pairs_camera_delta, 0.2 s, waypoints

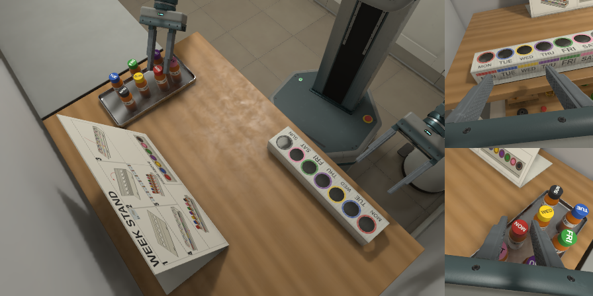R -196 -245 957, -17 94 28, -96 -22 16, 42. L 396 67 806, -72 66 20, -56 -73 40, 96. Base. Camera 835, -5 -45 -89

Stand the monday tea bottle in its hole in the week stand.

R: position x=-1 y=+0 z=+1 rotation rx=+0.1 ry=+0.2 rz=+0.4 | L: position x=+0 y=+0 z=+0 | base forward=+0 left=+0 turn_left=+0.0
